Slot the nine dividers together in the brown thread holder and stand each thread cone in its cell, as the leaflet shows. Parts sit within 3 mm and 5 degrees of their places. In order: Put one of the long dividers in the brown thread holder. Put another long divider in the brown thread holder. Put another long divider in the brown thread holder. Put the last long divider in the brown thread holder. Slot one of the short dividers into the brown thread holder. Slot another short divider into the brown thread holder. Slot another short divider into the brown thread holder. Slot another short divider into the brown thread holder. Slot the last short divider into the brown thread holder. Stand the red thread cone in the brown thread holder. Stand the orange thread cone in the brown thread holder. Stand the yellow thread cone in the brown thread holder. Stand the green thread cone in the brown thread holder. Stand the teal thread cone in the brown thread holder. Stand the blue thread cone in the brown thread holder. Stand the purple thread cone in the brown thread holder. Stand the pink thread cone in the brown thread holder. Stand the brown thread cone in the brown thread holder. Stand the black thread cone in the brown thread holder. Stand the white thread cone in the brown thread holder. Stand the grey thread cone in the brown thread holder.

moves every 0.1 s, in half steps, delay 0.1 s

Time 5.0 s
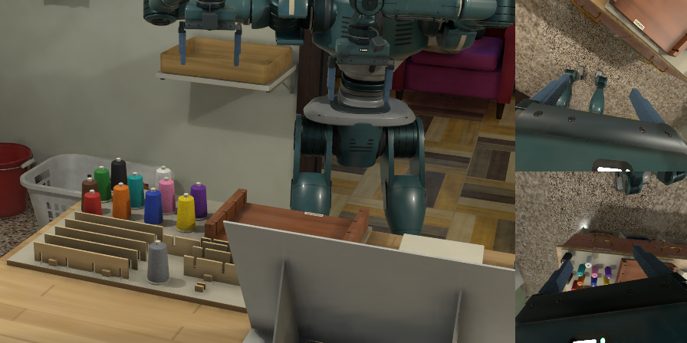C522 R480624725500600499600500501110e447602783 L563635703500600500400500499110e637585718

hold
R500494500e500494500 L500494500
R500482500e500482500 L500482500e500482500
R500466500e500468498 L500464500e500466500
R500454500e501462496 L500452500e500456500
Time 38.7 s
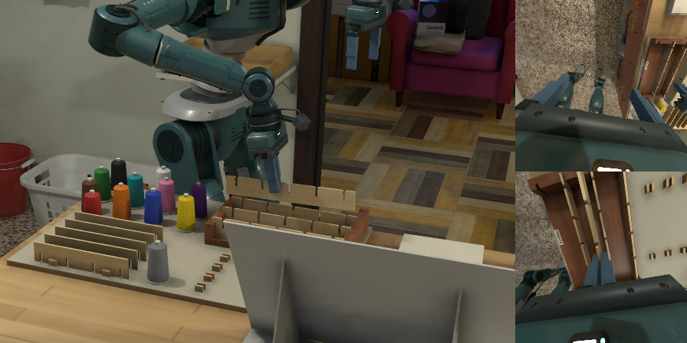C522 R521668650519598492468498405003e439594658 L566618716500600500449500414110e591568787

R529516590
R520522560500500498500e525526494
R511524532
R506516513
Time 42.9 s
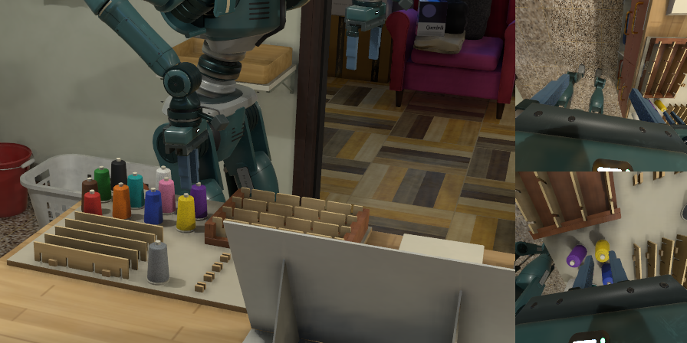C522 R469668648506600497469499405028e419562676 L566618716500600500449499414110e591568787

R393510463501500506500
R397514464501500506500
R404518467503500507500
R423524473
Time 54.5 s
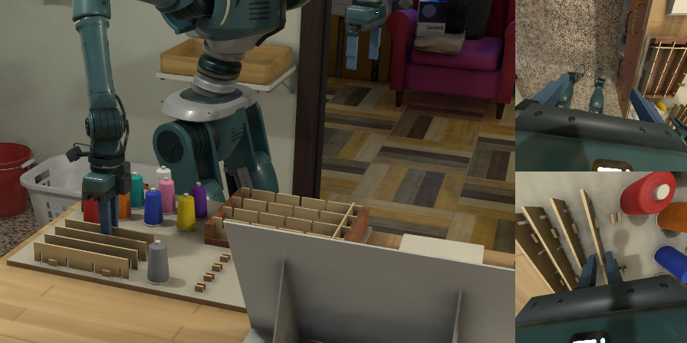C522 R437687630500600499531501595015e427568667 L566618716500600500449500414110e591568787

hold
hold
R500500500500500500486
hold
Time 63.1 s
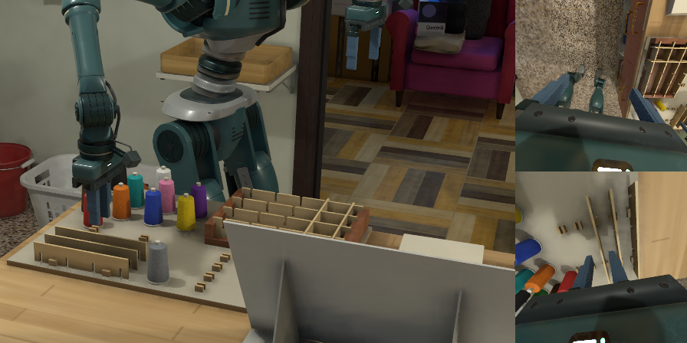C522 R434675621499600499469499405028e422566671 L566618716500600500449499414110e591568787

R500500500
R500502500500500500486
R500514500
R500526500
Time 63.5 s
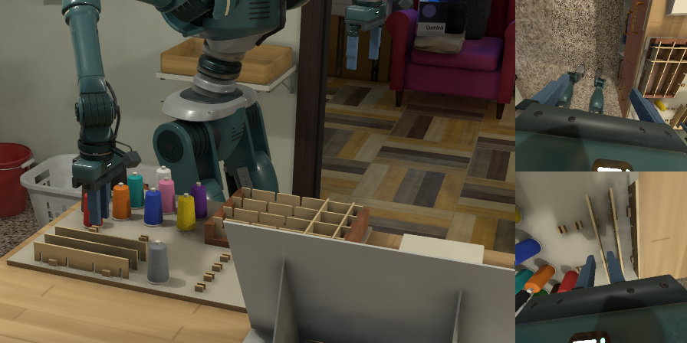C522 R434677621499600499469499405014e422567671 L566618716500600500449499414110e591568787

R500542500
R500552500
R500546500
R500530500
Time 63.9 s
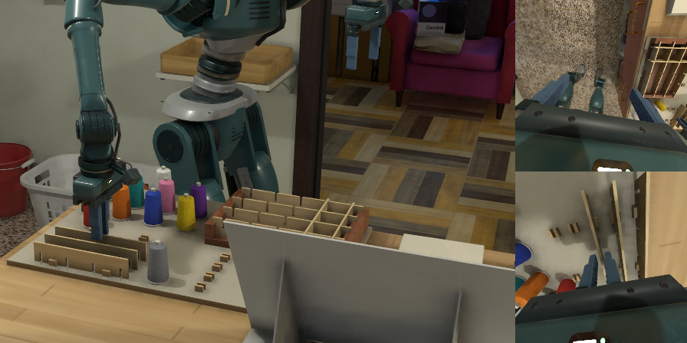C522 R434686621499600499469499405014e424573667 L566618716500600500449500414110e591568787

hold
R500504500
hold
R500500500500500500486
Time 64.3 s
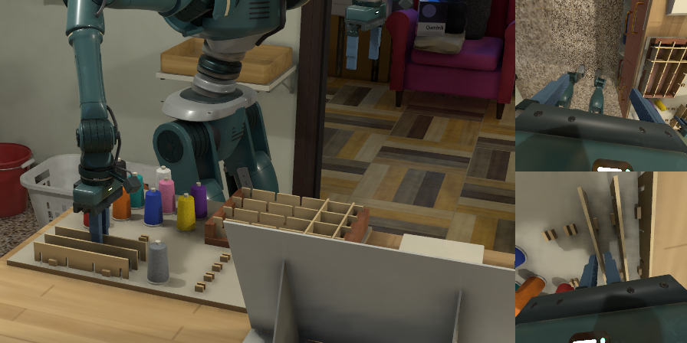C522 R434688621499600499469499405014e425575667 L566618716500600500449499414110e591568787

hold
hold
hold
hold
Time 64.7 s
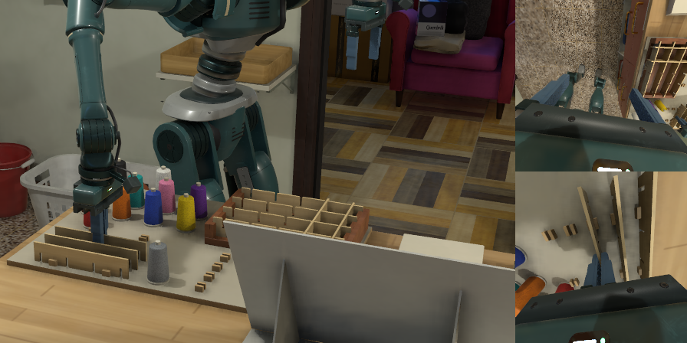C522 R434688621499600499469499405003e425574667 L566618716500600500449500414110e591568787

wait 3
R500484500
R502466500500502500500
R513448504500514500500
R525438508500528500500
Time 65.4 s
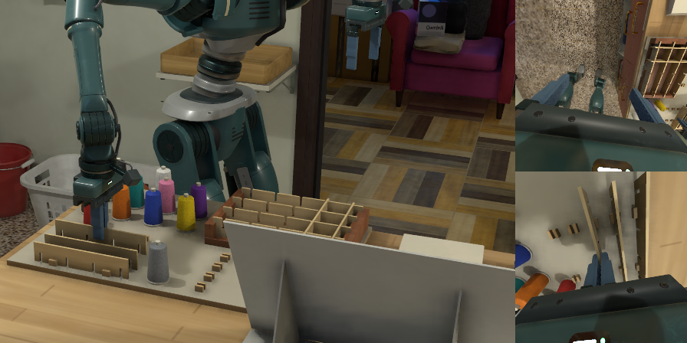C522 R435681621499600499464499407003e423570669 L566618716500600500449500414110e591568787

R545440512502534500500e495460517
R564448517502536500500e500468512
R576460519500538500500
R578470521500538500500
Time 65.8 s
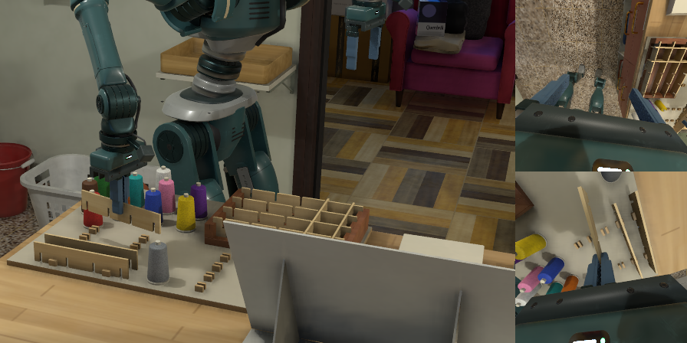C522 R448670624499600499441499419003e424562671 L566618716500600500449500414110e591568787

R581478524500538498500
R581482522500538498500
R583486522500538500500
R583490522500538500500
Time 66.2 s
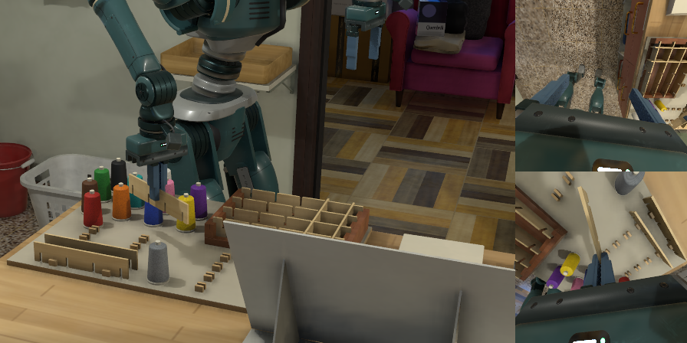C522 R465666629499600499421499439003e427560669 L566618716500600500449500414110e591568787

R585492525500538500500
R585494525500538498500
R585496523500538498500
R585496523500538500500
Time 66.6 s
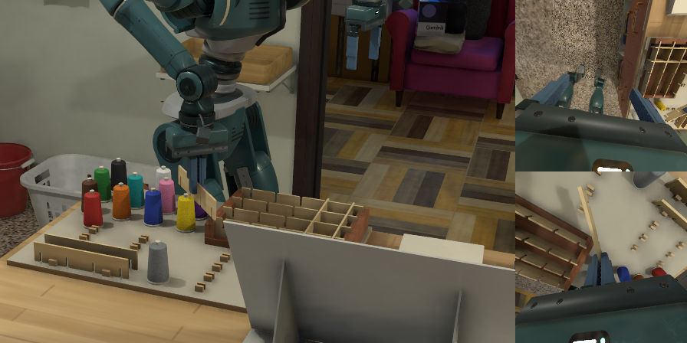C522 R484664634500600499407500464003e431567665 L566618716500600500449500414110e591568787

R585498523500538500500
R583500522500538500500
R583502522500538500500
R585502523500538498500
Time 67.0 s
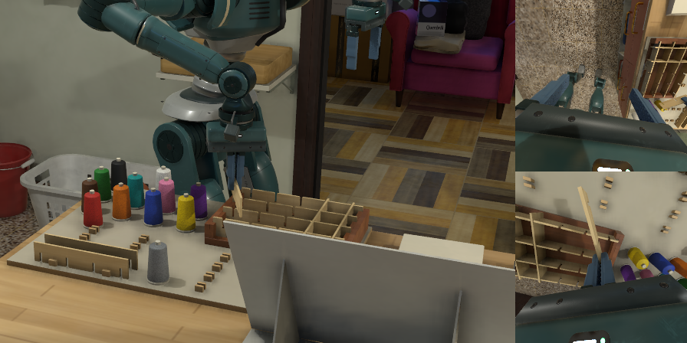C522 R503664639500600499400500492003e434587660 L566618716500600500449500414110e591568787

R583506522500538500500e550620490
R581512524500536500500
R577520523500534500500
R564528519500532500500
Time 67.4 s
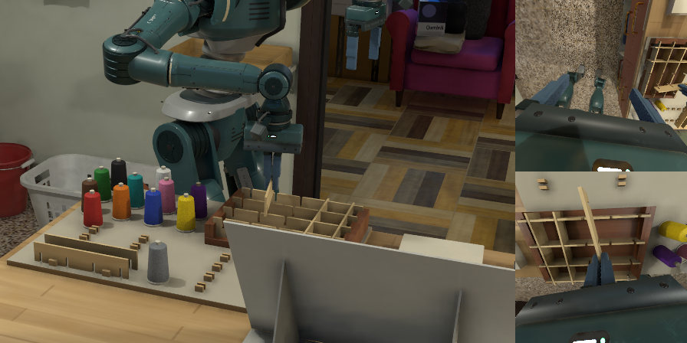C522 R520667644500600500402500520003e447610658 L566618716500600500449500414110e591568787

R541530511498524500500
R519526505498514500500
R506516501
hold
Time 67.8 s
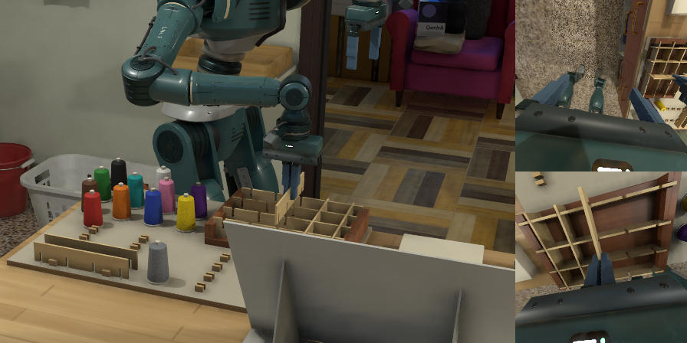C522 R526672645500600499405500532003e453617659 L566618716500600500449500414110e591568787

hold
hold
R500506500
R500512500
R502518502
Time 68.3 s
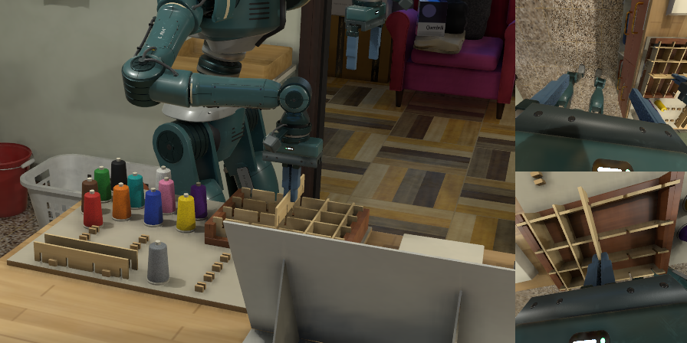C522 R526674645500600499405500532003e453617659 L566618716500600500449500414110e591568787

R500522502
R498524500
R500526498
R502524500
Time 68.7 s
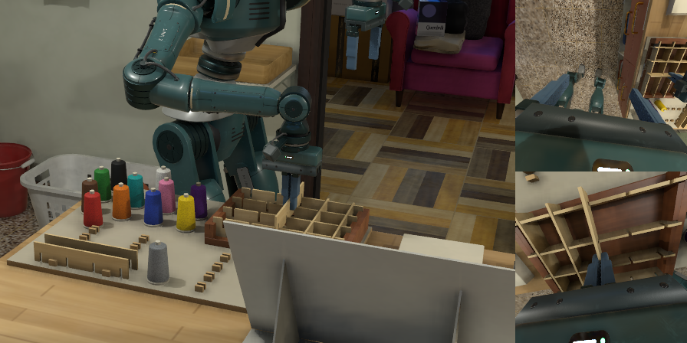C522 R526679645500600499405500532003e453619660 L566618716500600500449500414110e591568787

R500522500
R500524500
R500524500
R500516500
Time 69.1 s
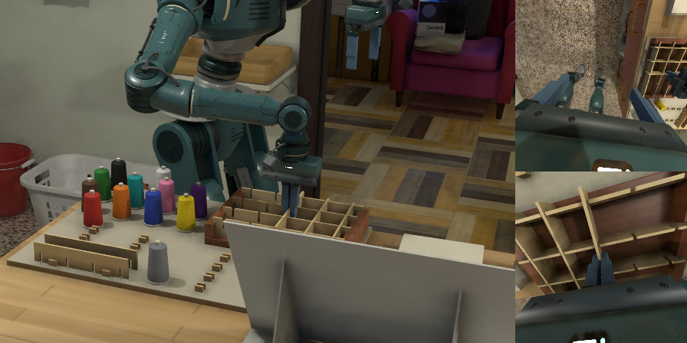C522 R526684645500600499405500531003e453621661 L566618716500600500449500414110e591568787

hold
hold
R500502500500502500510
hold
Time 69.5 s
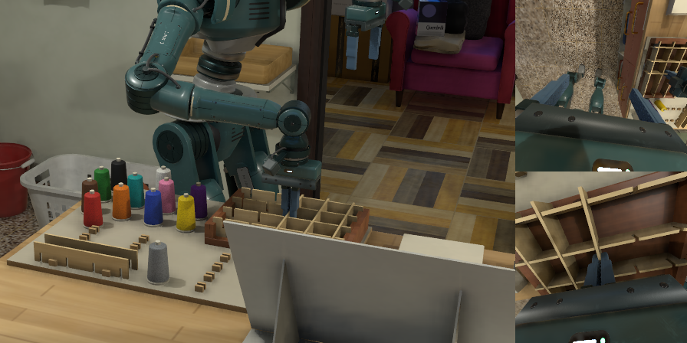C522 R526685645500600499405500532004e453621661 L566618716500600500449499414110e591568787

hold
hold
R500496500
R500478500
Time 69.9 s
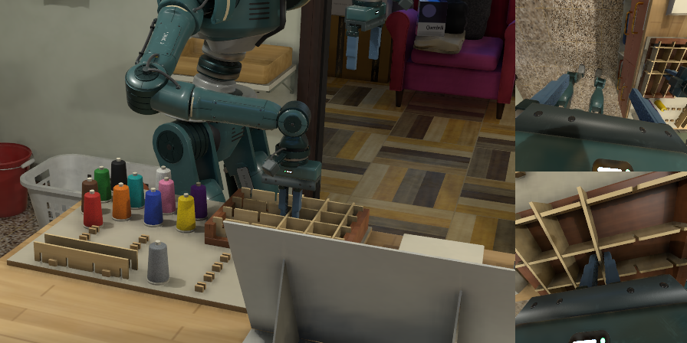C522 R526685645500600499405500532013e453621661 L566618716500600500449500414110e591568787

R500456500
R494432497500506500500
R483418493500514500515
R456434484500526500500
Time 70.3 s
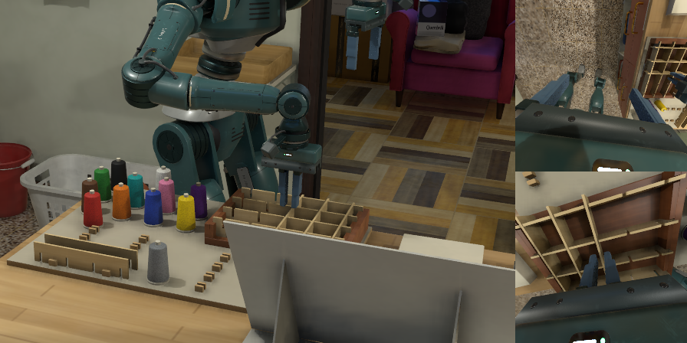C522 R525671645500600499407501537015e451615659 L566618716500600500449499414110e591568787

R429462476502536500500
R416486469502538500500
R414496467500538500500
R414498469500538500500
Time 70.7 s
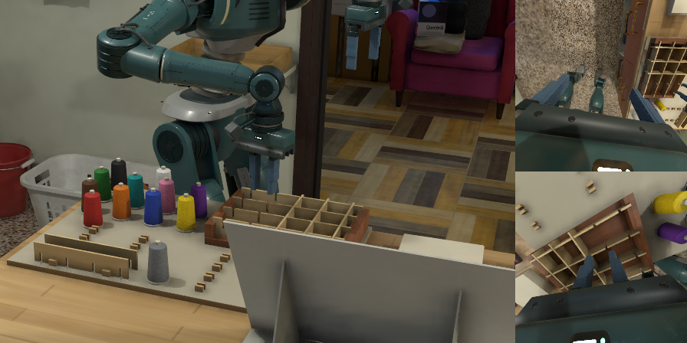C522 R508666639500600499421501561028e437596659 L566618716500600500449499414110e591568787

R414498469502538500500
R414500469502540500500
R412500467500540500500
R412498467500538500500
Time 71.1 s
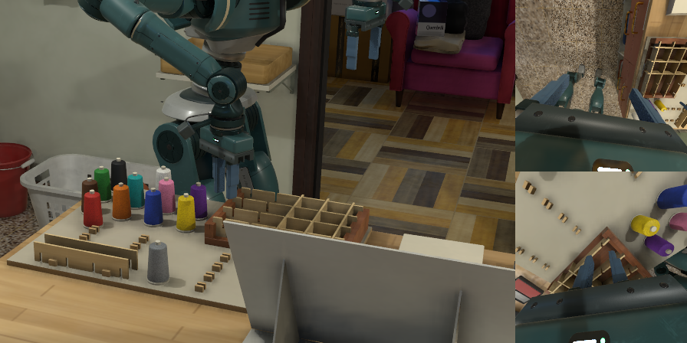C522 R489666632500600499442501581028e433570662 L566618716500600500449499414110e591568787

R412498469500538500500
R414500469500538502500
R414502469500538502500
R414504469500538500500
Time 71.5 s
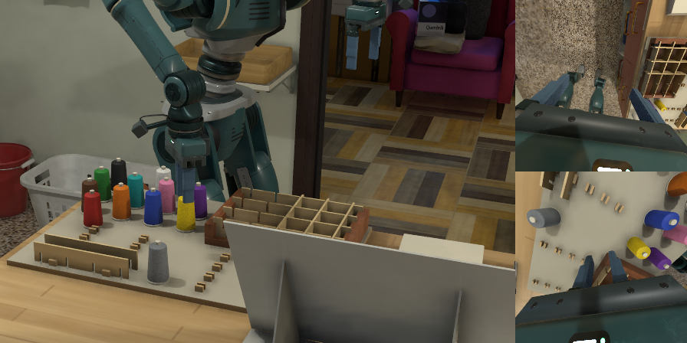C522 R470666625500600499468501595028e432561666 L566618716500600500449499414110e591568787

R414504469500538500500
R412506469500538500500
R414508469500538500500
R414512469500538502500
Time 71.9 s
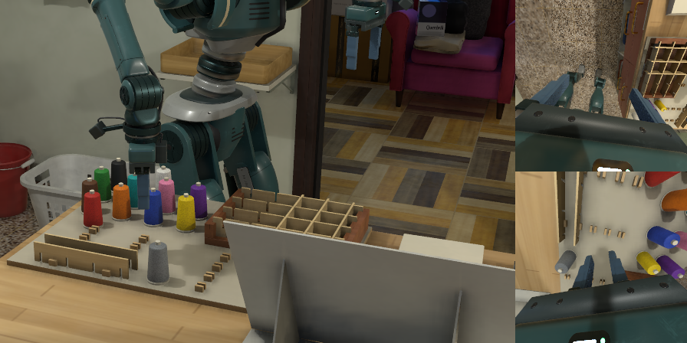C522 R451667619500600499496501600028e429560668 L566618716500600500449499414110e591568787

R416516471500538502500
R423524473500536500500
R433530474500534500500
R456532484500526500500
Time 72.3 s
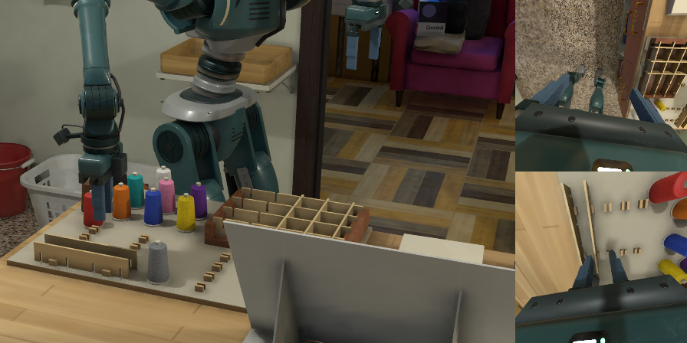C522 R434672613500600499524501597028e428565667 L566618716500600500449499414110e591568787

R477528492500516502500
R492516499
R498504500500502500500
hold
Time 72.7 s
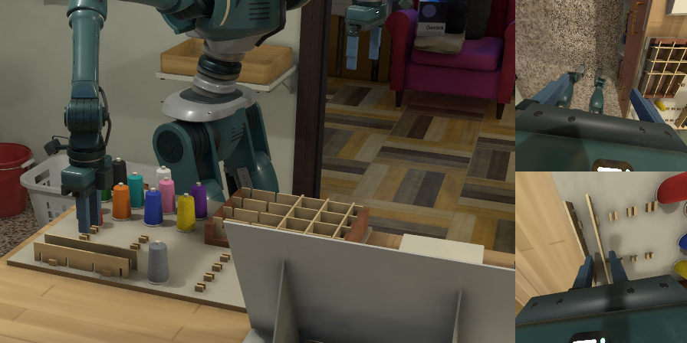C522 R431676612500600499531501595028e428568666 L566618716500600500449499414110e591568787

hold
R502512500500500500486
R500526500
R500544500
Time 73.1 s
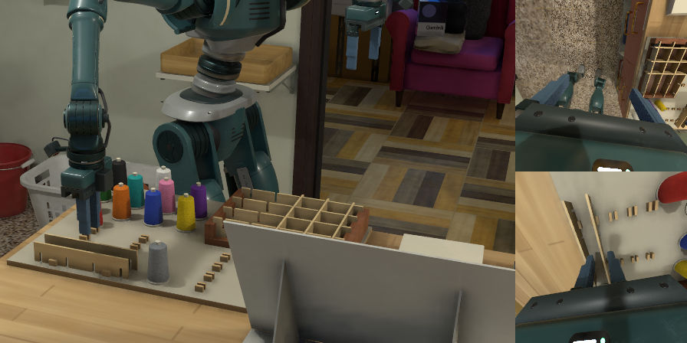C522 R431678612500600499531501595015e428570665 L566618716500600500449499414110e591568787

R500554500
R500546500
R500528500
R500512500
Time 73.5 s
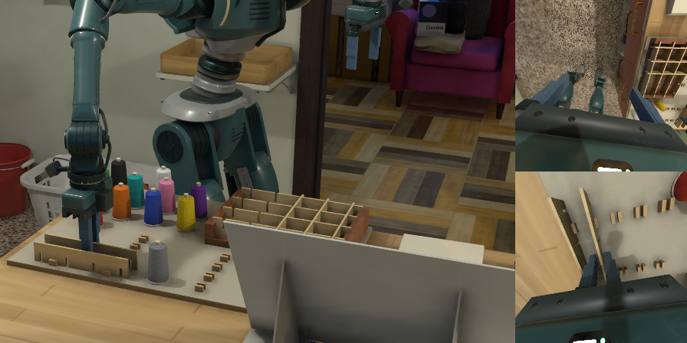C522 R431687612500600499531501595014e429578663 L566618716500600500449500414110e591568787

hold
hold
R500500500500500500486
hold
hold
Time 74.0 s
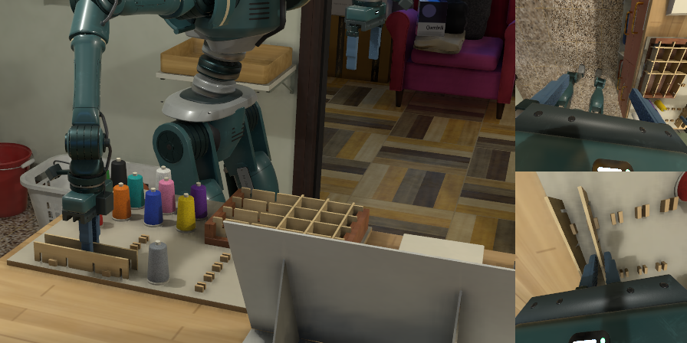C522 R431688612500600499531501595005e429578663 L566618716500600500449500414110e591568787

hold
hold
hold
R500484500
R502466500500496500500
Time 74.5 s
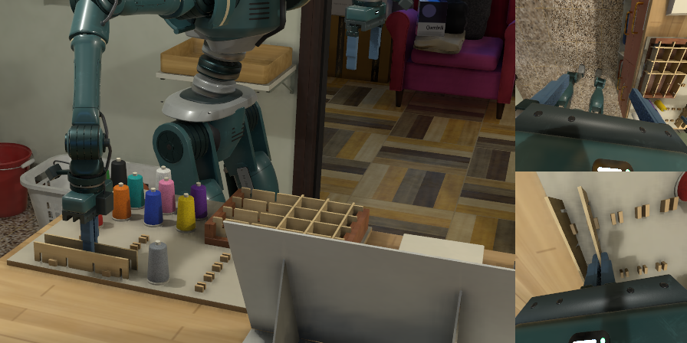C522 R431688612500600499531501595003e429577663 L566618716500600500449500414110e591568787

R511452506500484500500e489460514
R526446513500472500500e487456518
R543450522500466500500
R558460528502464500500
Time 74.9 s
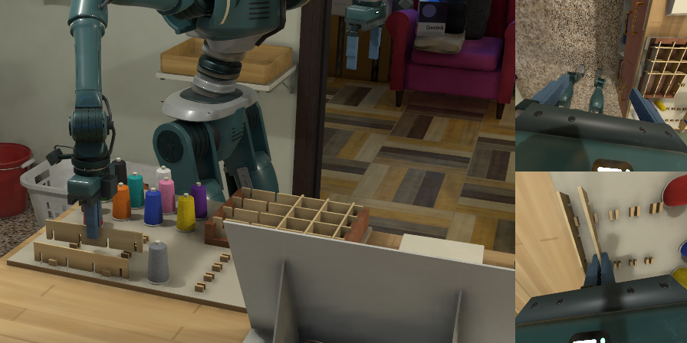C522 R435677613500600499517501599003e427568667 L566618716500600500449500414110e591568787

R566472531502464500500
R570480532500462500500
R572486532500462500500
R571490534500464500500
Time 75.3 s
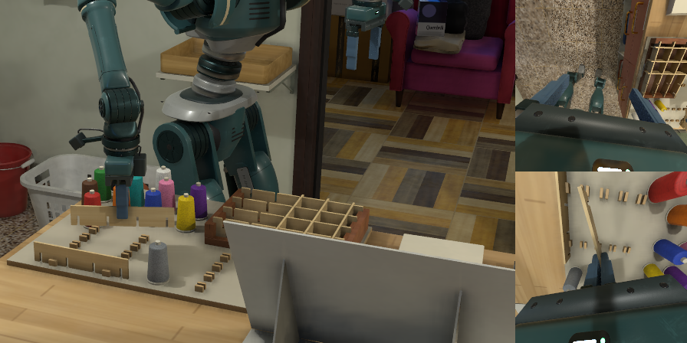C522 R449671620499600499489501599003e429562668 L566618716500600500449500414110e591568787

R571492534500464500500
R572494532500464498500
R573498535502462498500
R573500535502462500500
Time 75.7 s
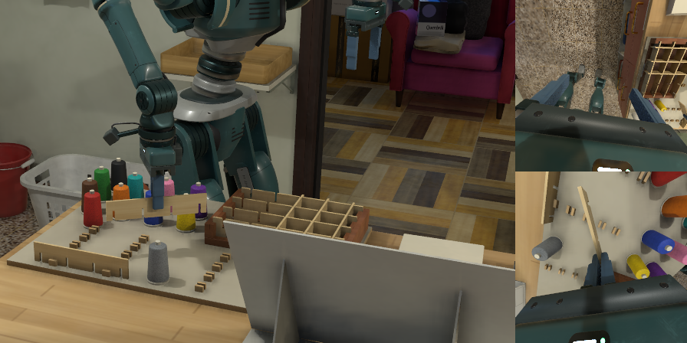C522 R465670627500600499462501592003e431562666 L566618716500600500449500414110e591568787

R571500534500462500500
R571500534500464498500
R573500535500464498500e502540486
R573500535500464500500
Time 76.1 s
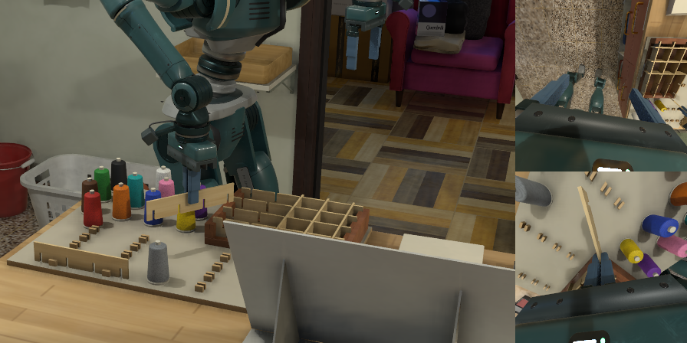C522 R481670635500600499437500578003e432568664 L566618716500600500449500414110e591568787

R573500535500464500500
R571502534500462500500
R571502534500462498500
R572500532500464498500
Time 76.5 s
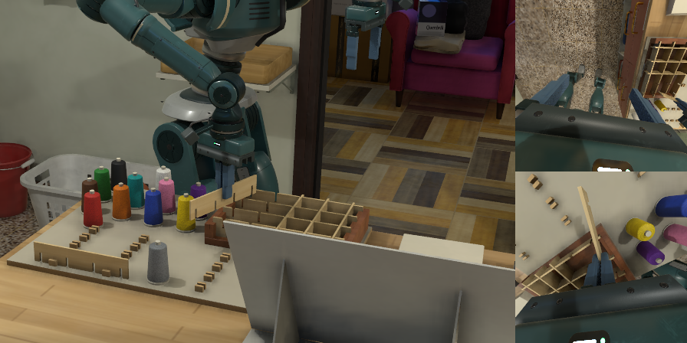C522 R497670642499600499418500557003e434583660 L566618716500600500449500414110e591568787

R568500532500466500500
R560504528500470500500
R543510522500478500500
R526512513500486500500
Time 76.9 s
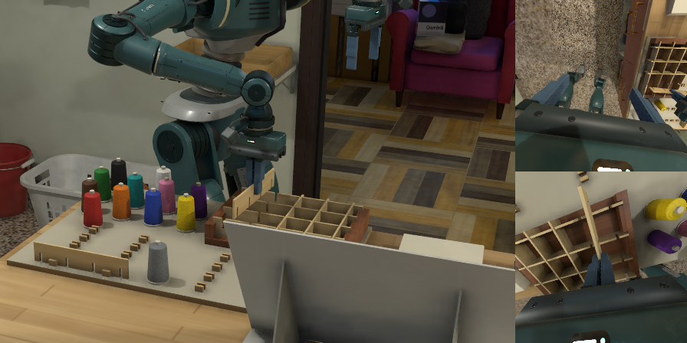C522 R511671649500600500407500536003e439602659 L566618716500600500449500414110e591568787

R511508506500492500500
hold
R500500500
hold
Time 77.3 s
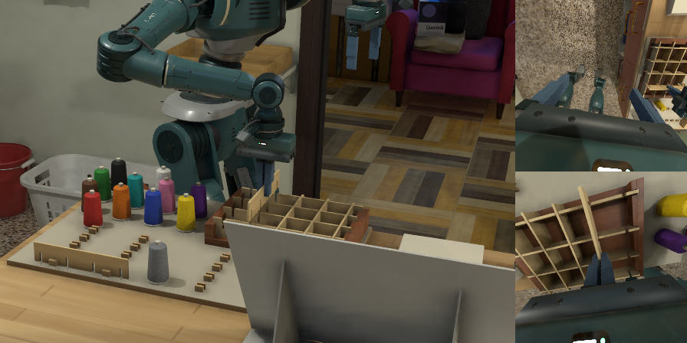C522 R513672650500600500405500532003e440604659 L566618716500600500449500414110e591568787

hold
R500506500
R500514500
R500520500
R500522498
R500524500
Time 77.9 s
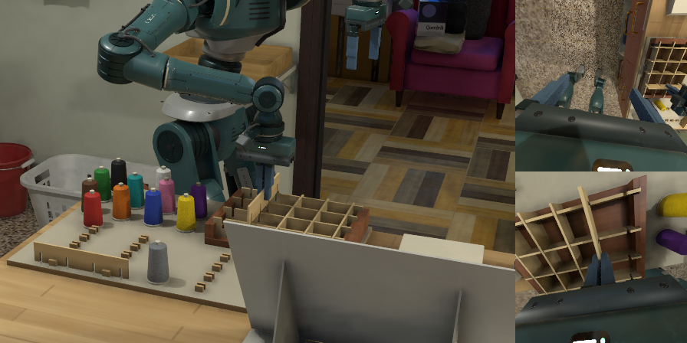C522 R513675650500600500405500532003e440606660 L566618716500600500449500414110e591568787

R500524500
R500524500
R500524500
R500526500
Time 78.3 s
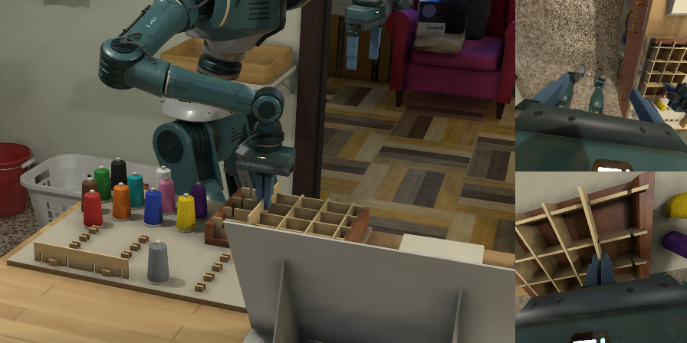C522 R513680650500600500405500532003e441609660 L566618716500600500449499414110e591568787

R500524500
R500514500
hold
hold
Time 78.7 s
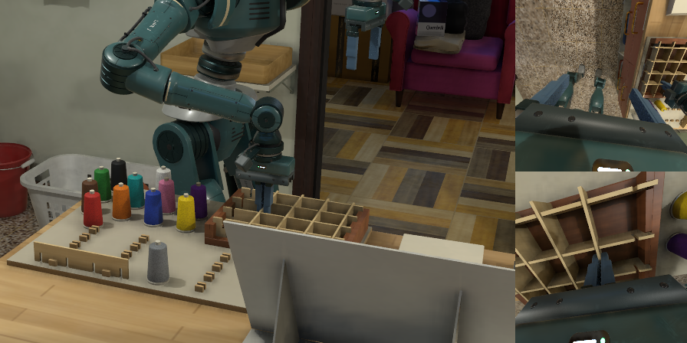C522 R513684650500600500405500532003e441611661 L566618716500600500449499414110e591568787

hold
R500502500500500500510
hold
hold
